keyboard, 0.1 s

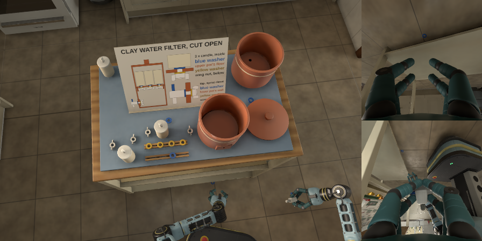R 579 1439 62, -68 72 -12, 15 -3 -99, 0, tips 19 -5 130, 19 8 130, -19 18 131, -19 -18 131. L 213 1663 102, 10 86 49, -98 0 20, 27, tips 18 22 131, 19 -22 131, -19 -22 131, -19 22 131. Base. Camera 1941, 0 95 32, 100 0 0

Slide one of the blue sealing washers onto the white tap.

R> f9 L> f9
